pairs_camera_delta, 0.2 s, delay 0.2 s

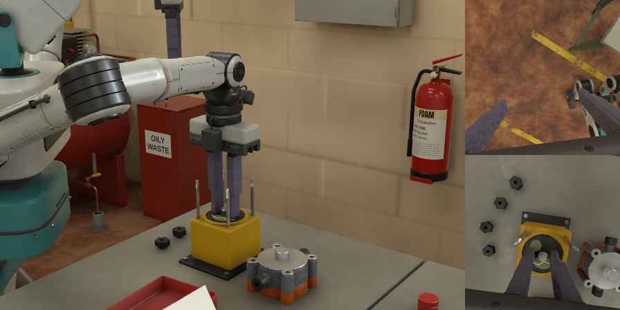R -13 98 1254, 1 95 30, 78 18 -60, 28. L -149 -254 1746, 2 95 30, 1 30 -95, 128. Camera 572, -2 -95 -30

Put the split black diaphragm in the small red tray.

R: position x=+0 y=+0 z=+0 grip=-28
